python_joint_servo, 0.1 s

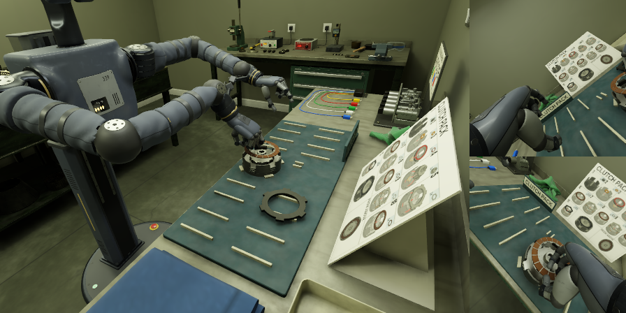R joints 78 -2 -84 82 50 -78 75, 524 172 78, -12 10 -99, 97 22 -10, 6, tips 18 31 107, 18 60 108, 6 45 64, -10 42 57, -22 42 52. L joints 79 91 -93 112 28 -11 59, 563 406 153, 56 -12 -82, -80 17 -57, 47, tips 15 -4 123, 15 -89 124, 6 -44 74, -10 -40 66, -22 -39 60. Torso joints 646. Base. Camera 856 -522 513, -41 75 -52, 89 45 -6
right.servo_j([1.363, -0.040, -1.473, 1.426, 0.865, -1.355, 1.307])
right.gripper.move(0.006)
right.move_thumb(0.018, 0.031, 0.107)
right.move_index(0.018, 0.060, 0.108)
right.move_middle(0.006, 0.045, 0.064)
right.move_ring(-0.010, 0.042, 0.057)
right.move_little(-0.022, 0.042, 0.052)
left.servo_j([1.386, 1.584, -1.618, 1.957, 0.491, -0.192, 1.037])
left.gripper.move(0.047)
left.move_thumb(0.015, -0.004, 0.123)
left.move_index(0.015, -0.089, 0.124)
left.move_middle(0.006, -0.044, 0.074)
left.move_ring(-0.010, -0.040, 0.066)
left.move_little(-0.022, -0.039, 0.060)
torso.move(0.646)
base.move(0.000, 0.000, 0.000)

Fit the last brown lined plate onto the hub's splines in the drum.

right.servo_j([1.378, -0.048, -1.498, 1.418, 0.880, -1.336, 1.325])
right.gripper.move(0.000)
right.move_thumb(0.019, 0.039, 0.102)
right.move_index(0.020, 0.049, 0.103)
right.move_middle(0.006, 0.044, 0.064)
right.move_little(-0.021, 0.041, 0.052)
left.servo_j([1.387, 1.584, -1.617, 1.958, 0.498, -0.195, 1.030])
left.move_little(-0.021, -0.039, 0.060)
